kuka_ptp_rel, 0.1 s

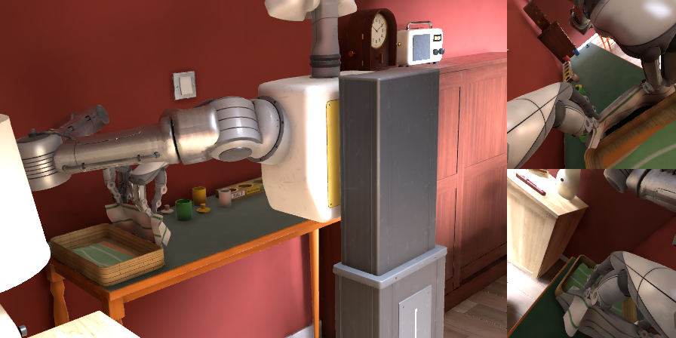R joints 67 15 -63 111 64 -70 11, 467 202 134, 0 -1 -100, 0 100 -1, 0, tips 19 50 132, 25 62 134, 5 53 135, -12 54 132. L joints 60 62 -53 103 108 -67 -44, 620 209 134, 0 0 -100, 0 100 0, 0, tips 19 -51 133, 25 -64 135, 7 -53 136, -11 -52 132. Torso joints 690. Base. Camera -801 976 596, 73 -64 -24, -67 -74 -4

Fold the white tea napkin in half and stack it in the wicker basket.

R: PTP_REL {A1 -0.08, A2 -0.94, A3 -0.32, A4 -1.16, A5 -0.29, A6 0.50, A7 -0.19}
L: PTP_REL {A1 -0.74, A2 0.37, A3 0.33, A4 -0.38, A5 0.19, A6 -0.17, A7 -1.07}
